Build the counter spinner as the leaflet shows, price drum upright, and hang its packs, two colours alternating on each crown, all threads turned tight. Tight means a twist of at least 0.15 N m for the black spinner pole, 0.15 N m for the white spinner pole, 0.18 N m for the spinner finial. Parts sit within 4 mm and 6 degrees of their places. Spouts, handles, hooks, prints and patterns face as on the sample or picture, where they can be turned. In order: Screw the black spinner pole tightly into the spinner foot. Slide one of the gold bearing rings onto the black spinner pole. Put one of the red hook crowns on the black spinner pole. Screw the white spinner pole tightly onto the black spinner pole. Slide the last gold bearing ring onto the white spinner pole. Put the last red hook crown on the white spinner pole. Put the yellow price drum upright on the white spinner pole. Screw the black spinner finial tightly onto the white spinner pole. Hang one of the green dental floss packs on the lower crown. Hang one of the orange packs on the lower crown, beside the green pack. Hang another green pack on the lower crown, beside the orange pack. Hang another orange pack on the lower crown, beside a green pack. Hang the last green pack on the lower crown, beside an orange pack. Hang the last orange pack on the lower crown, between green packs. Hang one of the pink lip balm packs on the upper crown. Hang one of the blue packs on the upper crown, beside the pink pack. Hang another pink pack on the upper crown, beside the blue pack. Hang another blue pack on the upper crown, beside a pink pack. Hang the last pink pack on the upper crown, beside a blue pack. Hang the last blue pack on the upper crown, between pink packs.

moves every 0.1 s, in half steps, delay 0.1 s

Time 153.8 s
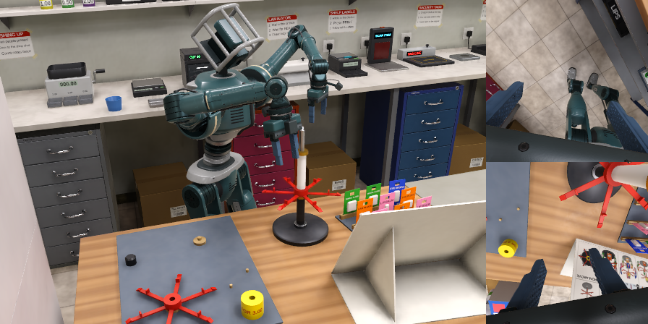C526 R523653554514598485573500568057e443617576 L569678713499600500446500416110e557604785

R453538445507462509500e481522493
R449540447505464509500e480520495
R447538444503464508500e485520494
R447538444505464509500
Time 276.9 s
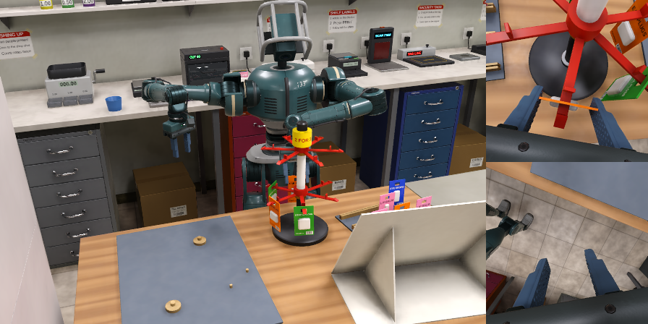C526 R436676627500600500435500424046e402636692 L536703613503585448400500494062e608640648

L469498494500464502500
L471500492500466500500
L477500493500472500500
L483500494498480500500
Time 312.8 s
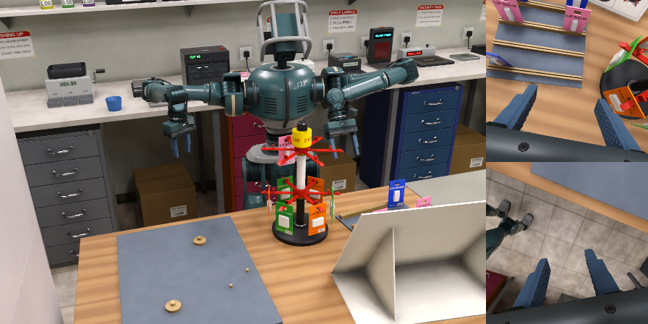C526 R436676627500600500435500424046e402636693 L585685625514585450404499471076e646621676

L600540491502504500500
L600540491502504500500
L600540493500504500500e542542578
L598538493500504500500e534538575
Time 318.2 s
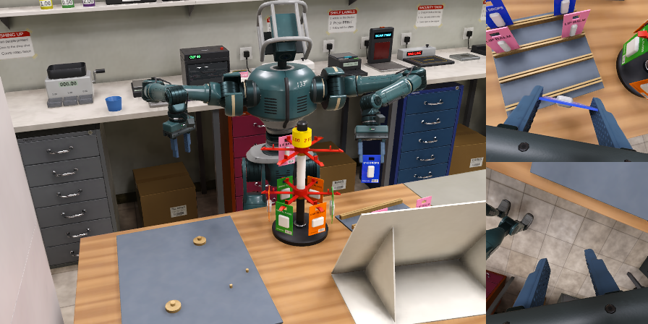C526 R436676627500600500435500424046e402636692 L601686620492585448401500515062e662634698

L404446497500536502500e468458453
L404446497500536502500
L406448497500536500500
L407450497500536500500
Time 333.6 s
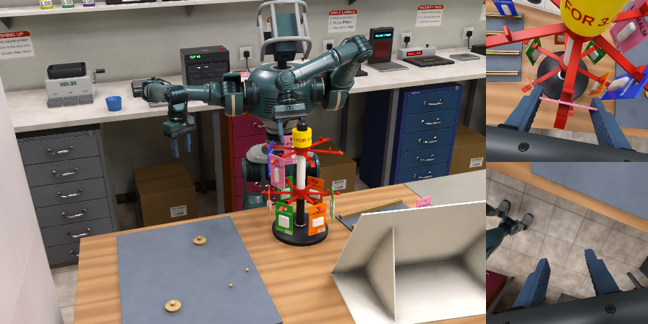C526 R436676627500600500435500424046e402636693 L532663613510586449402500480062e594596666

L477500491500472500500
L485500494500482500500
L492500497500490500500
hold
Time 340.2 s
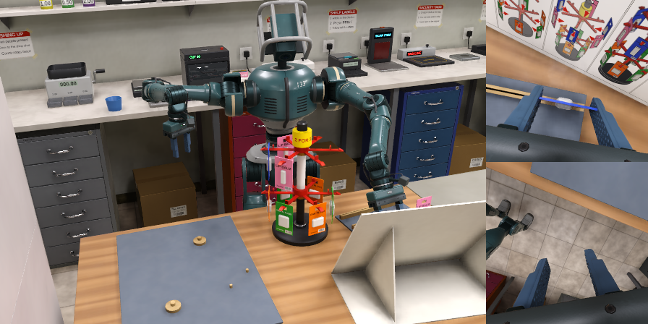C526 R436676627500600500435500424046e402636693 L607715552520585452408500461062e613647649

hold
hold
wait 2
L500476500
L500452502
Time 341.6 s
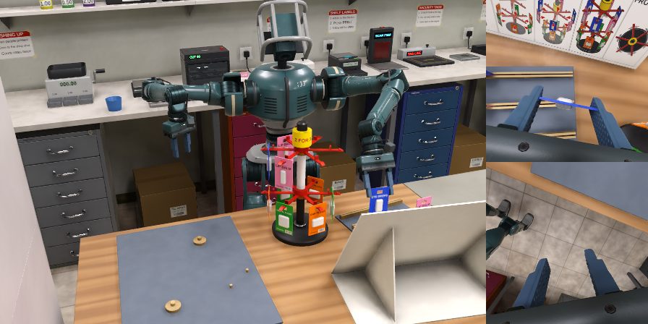C526 R436676627500600500435500424046e402636693 L597692571506585448401500488062e632625662

L444456583502536500500
L439454580502536500500
L435454578502536500500
L435454578500536500500e514476530
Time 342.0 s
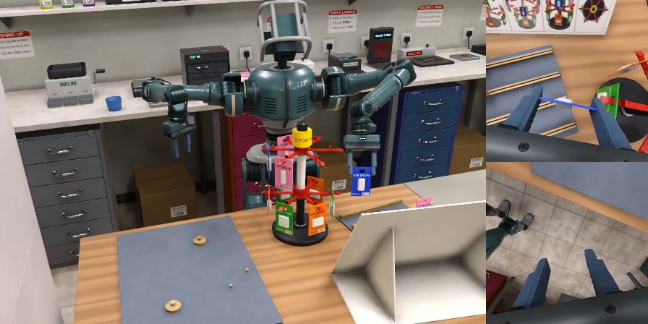C526 R436676627500600500435500424046e402636693 L585682589492585448401500514062e640620671

L435456578500536500500e509476525
L435454576502536500500e507480521
L435456574502536500500e504482517
L438458572502534500500
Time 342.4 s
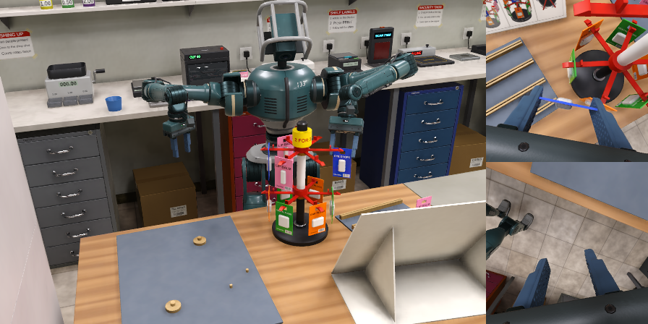C526 R436675627500600500435500424046e402635693 L572672606479585452408500540062e643615677

L447464559502528500500
L464474544500520500500
L481488524500512500500
hold
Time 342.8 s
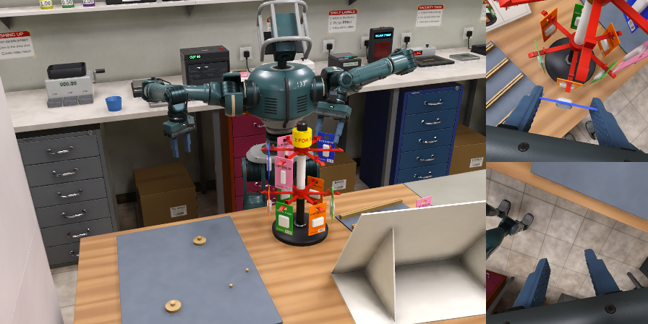C526 R436676627500600500435500424046e402636692 L561664619470585457418500558062e643612679

hold
L500500498
L499498496
L490490483
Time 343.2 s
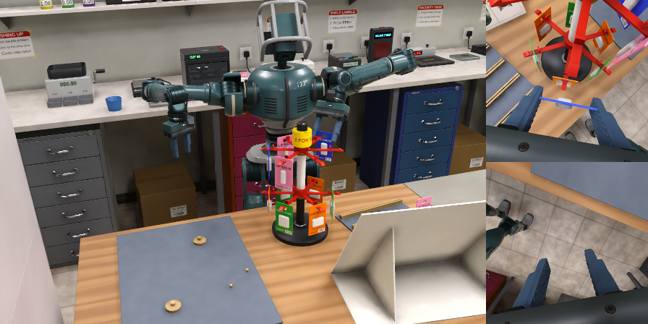C526 R436676626500600500435500424046e402636692 L560664620469585458420500559062e643612679

L482486469500502500500
L479488465
L478494467
L480498471
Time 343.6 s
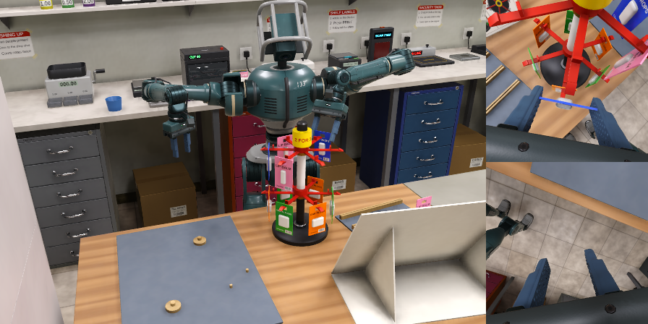C526 R436676626500600500435500424046e402636693 L557662615469586459420500560062e639611675

L479502475e474492482
L482506481500496502500
L485510490500492502500
L488512498498488500500
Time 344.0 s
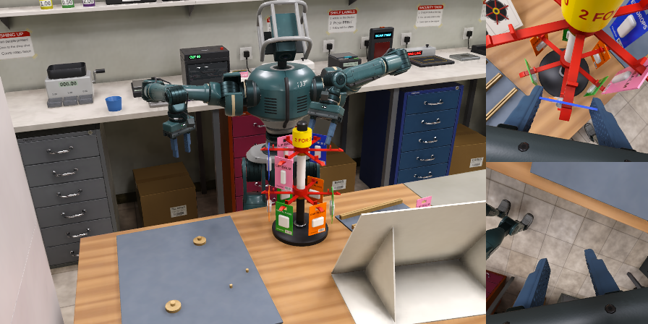C526 R436676626500600500435500424046e402636693 L553662610469585458419499559062e634610671

L486508502498484500500
L481504507500478500500
L478502511500474500500
L476500511500470500500
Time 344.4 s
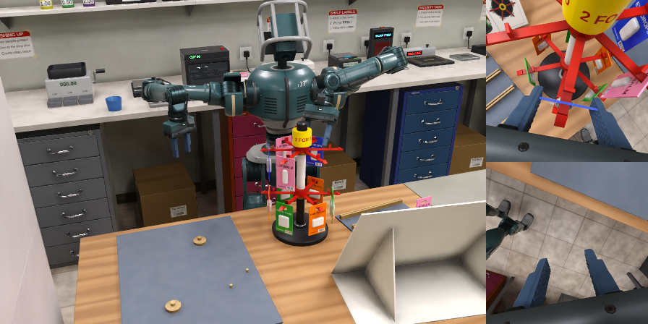C526 R436675627500600500435500424046e402636693 L550664610474585455413499549062e629607670

L472500510500466500500
L471500508500464500500
L469502508500464500500e436468495
L469500506500464502500
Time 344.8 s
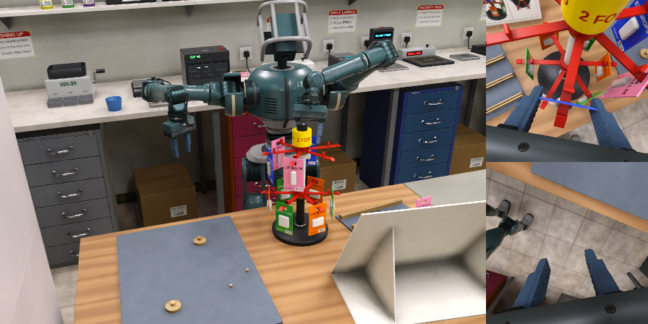C526 R436675627500600500435500424046e402636693 L544664612486585450404500527062e619601668

L469500504498462502500
L467498502498464500500
L468494500500464500500
L468492498500464502500
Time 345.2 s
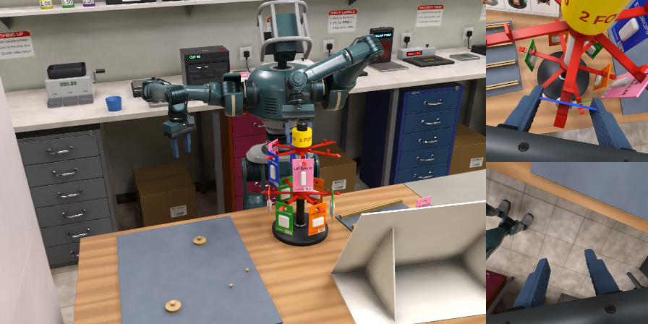C526 R436675627500600500435500424046e402636692 L537664613500585447400500499062e604596667

L470494496500464502500
L471498494500466500500
L471500492500468500500
L477500491498474500500
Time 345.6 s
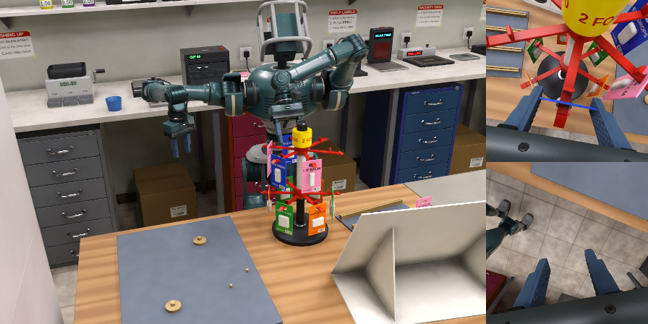C526 R436675627500600500435500424046e402636692 L531663612514585450404500473062e590596666

L485500494498480502500
L492500497
L498500500500498500500
hold
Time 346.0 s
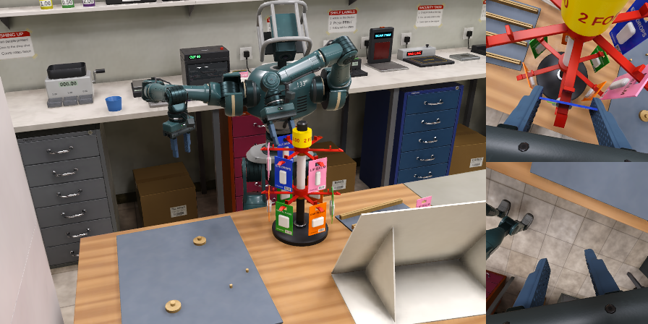C526 R436676627500600500435500424046e402636693 L527663611521585452409499459062e582597665

hold
L502500502
L504502503500502500500
L506502503500504500500
L506502503502504500516
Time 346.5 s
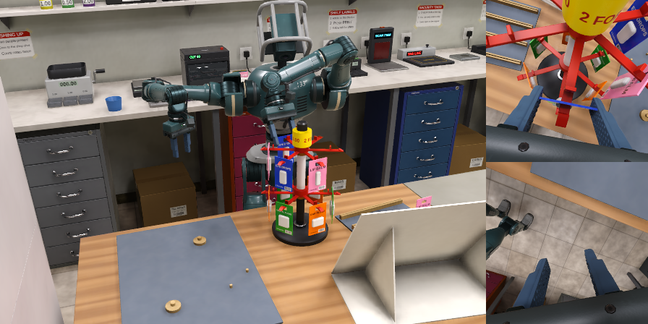C526 R436676627500600500435500424046e402636693 L527663611521585452409499459062e583597665

L502500502
hold
hold
L499498504
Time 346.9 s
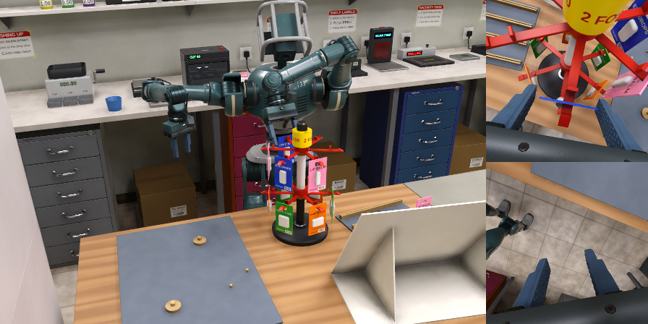C526 R436676627500600500435500424046e402636693 L528663612520586452408500461078e584597665

L491492523e492486513
L484488546
L491488563
L513494566
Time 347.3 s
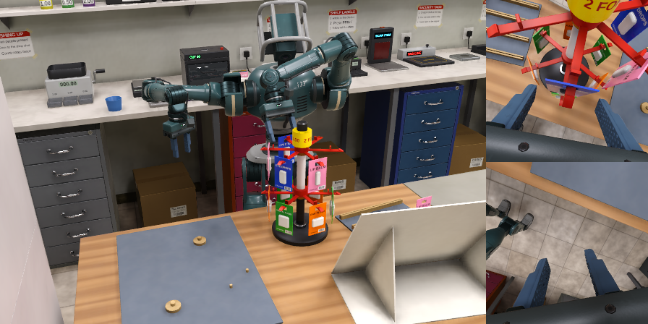C526 R436676627500600500435500424046e402636692 L526662618520586452408500461078e583594668

L549508557
L581522539500500500500
L597530515e581492515
L600534495e581500511
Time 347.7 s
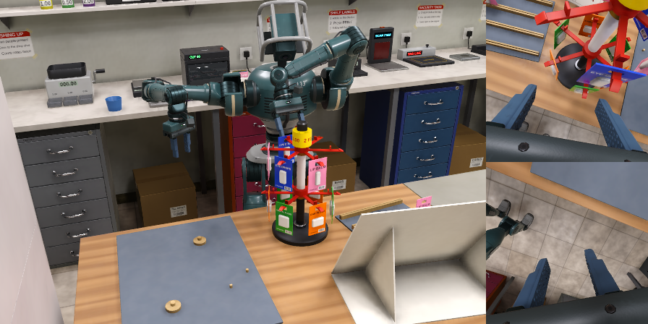C526 R436676627500600500435500424046e402636693 L538664629520585452408499461078e593590672

L601536485e582510509
L601536483500500498497
L601534483
L601534483500500500500
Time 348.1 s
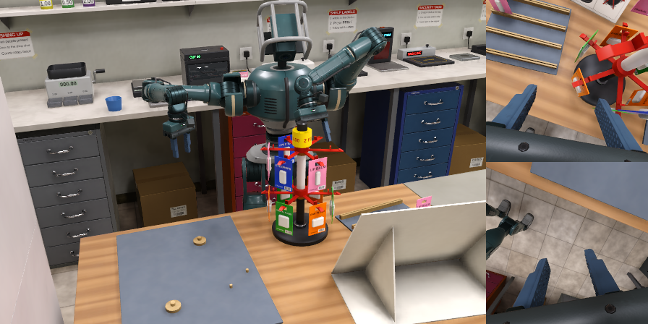C526 R436676627500600500435500424046e402636693 L559672626520585452408500461075e610591674

L600536477
L597536471
L596534465e590566506
L594534460e594588505
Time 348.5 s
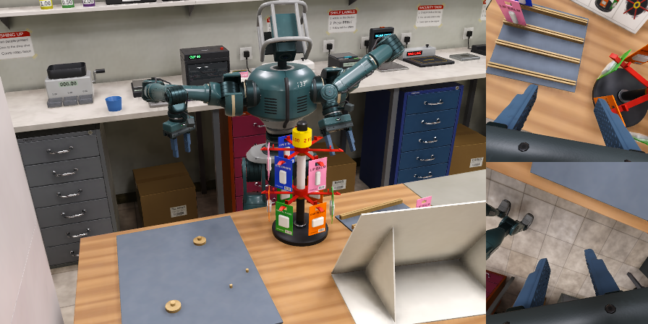C526 R436675627500600500435500424046e402636693 L581679621519585451408499462075e628598677

L593536456e583588511
L589534452500500498500e564574517
L587532451e550566517
L590534450500500500500e542560518
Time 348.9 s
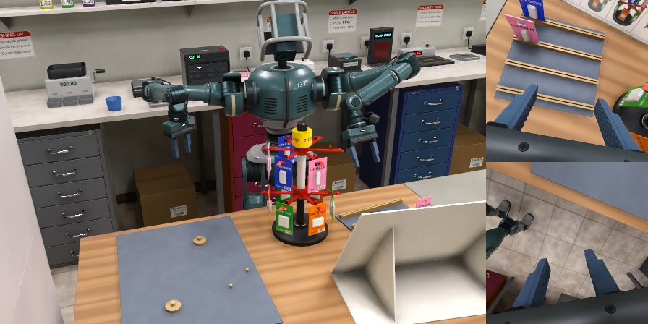C526 R436676627500600500435500424046e402636693 L600687611520585452408500461075e646616679

L589534452
L589534452500500500497
L587534451500500500497e519544509
L587534451e515540506
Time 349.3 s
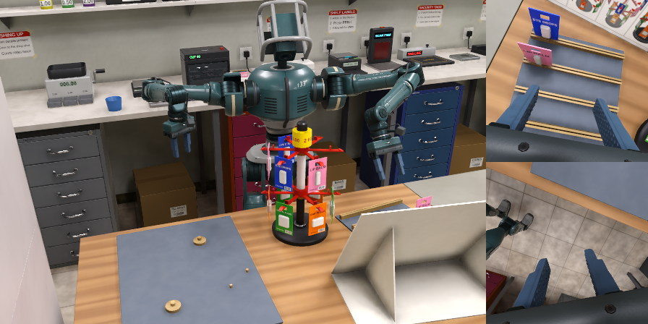C526 R436675627500600500435500424046e402636693 L620694600520586452408500461072e653626683

L589534452e508532499
L583530455
L566526463
L546518472
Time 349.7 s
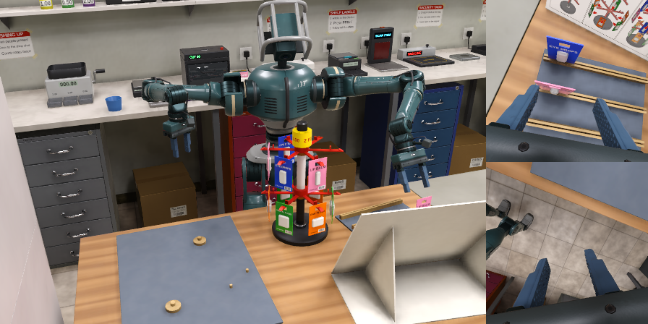C526 R436675626500600500435500424046e402635693 L638702590520585452408499461072e655634683

L524508485
hold
hold
hold
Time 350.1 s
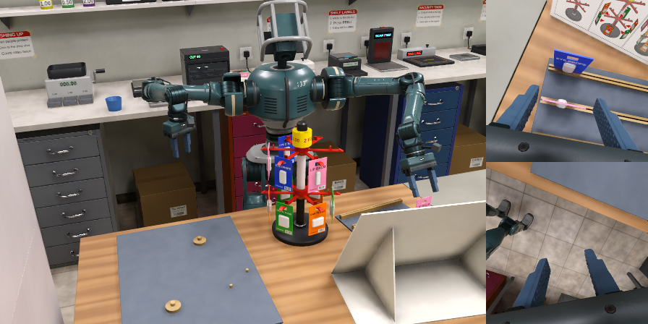C526 R436676627500600500435500424046e402635693 L643703587520585452408499461072e655636682

L498516500
L498534500
L500544500
L500542500
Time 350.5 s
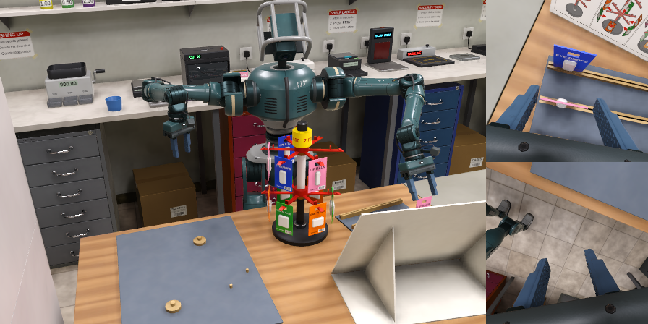C526 R436676627500600500435500424046e402635693 L642708587520585452408499461072e655637681

L500534500
L500524500
L500512500
hold
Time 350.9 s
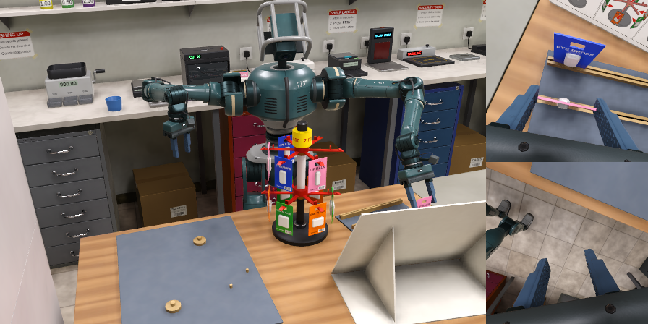C526 R436676627500600500435500424046e402635693 L642714587520585452408499461072e654640680

hold
L500500500500500500497
L500500500500500500496
hold
L500500500500500500497
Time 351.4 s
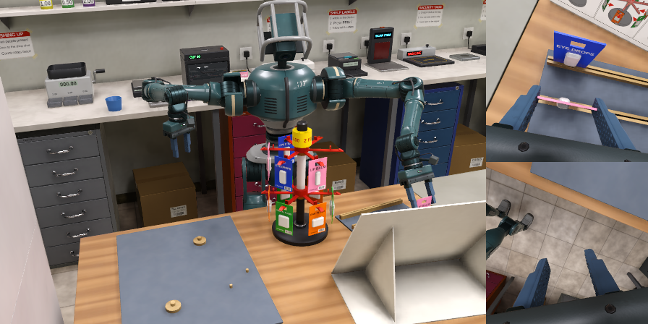C526 R436676627500600500435500424046e402635693 L642715587520585452408499461068e654640680

hold
L500500500500500500497
hold
L500500500500500500497
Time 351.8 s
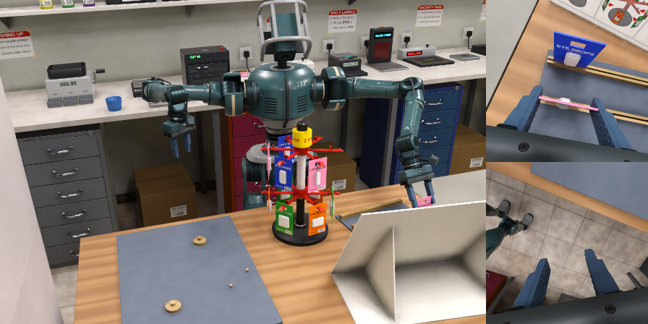C526 R436676627500600500435500424046e402635693 L642715587520585452408499461063e654640680

hold
hold
L500500500500500500496
L500500500500500500509
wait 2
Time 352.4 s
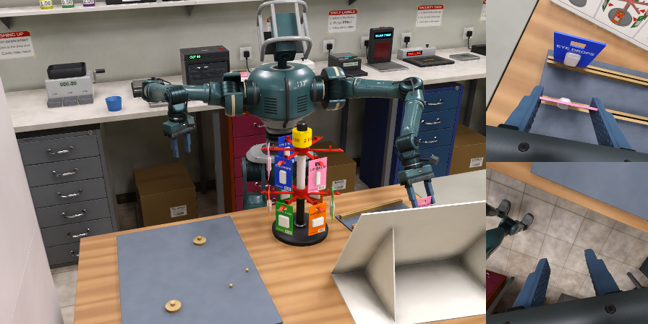C526 R436676627500600500435500424046e402635693 L642715587520585452408499461061e654640680

hold
hold
L500474500
L498448502
L487436506500506500500
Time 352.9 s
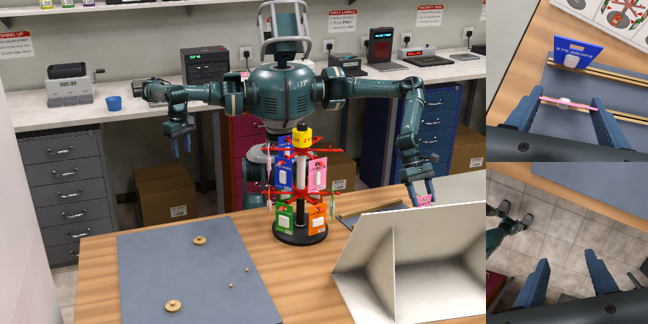C526 R436676626500600500435500424046e402635693 L642711587520585451408499461062e654639680

L470436510500512500500e504470515
L443442520500520500500
L417452531502530498500
L404456535502534500500
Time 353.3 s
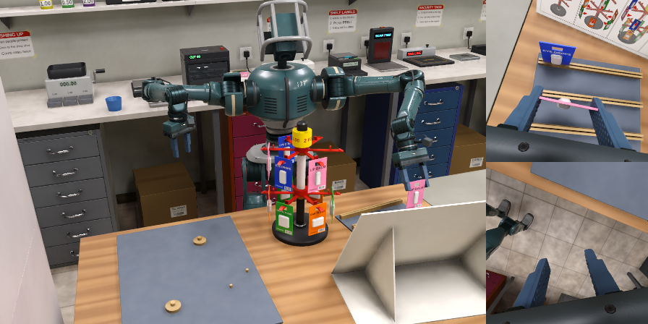C526 R436676626500600500435500424046e402635693 L633698591514585450404499472062e656634684

L400454535500536500500
L402456537500536500500
L402456537502536500500
L402456537502536500500e492474499
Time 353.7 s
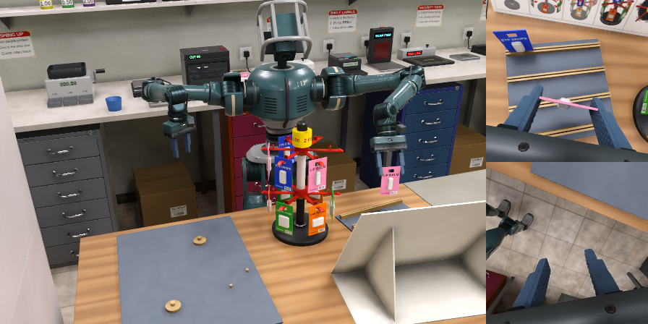C526 R436676627500600500435500424046e402635693 L612688599501585448400500498062e657630687

L402454537500536500500e487472494
L402456537500536500500e485474490
L400456539502536500500e482476483
L402456537502536502500e480474483
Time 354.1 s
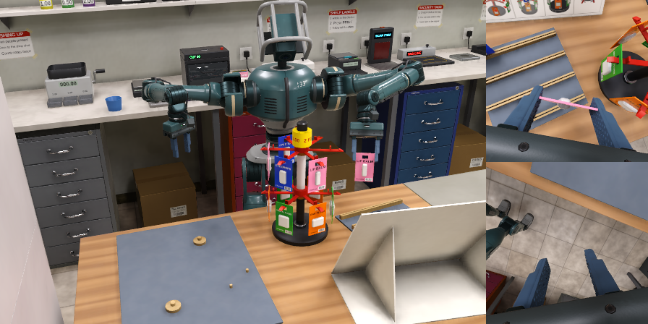C526 R436675627500600500435500424046e402636693 L591678607487585449403500525062e654625686

L402454537500536502500
L404454537500536500500
L410458538502534500500
L425466530500528500500
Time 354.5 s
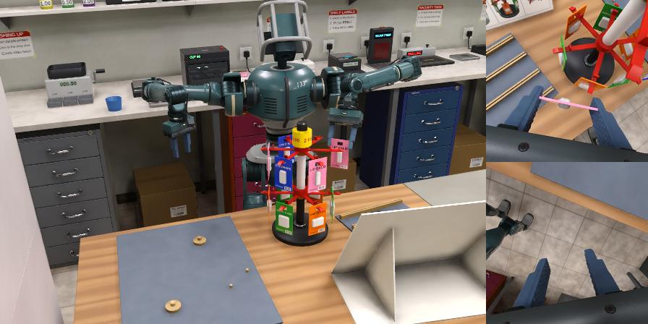C526 R436676627500600500435500424046e402636692 L570669615474585455413500550062e649619681

L447476521500520500500
L472486512500512500500
Le496492501
L500500500
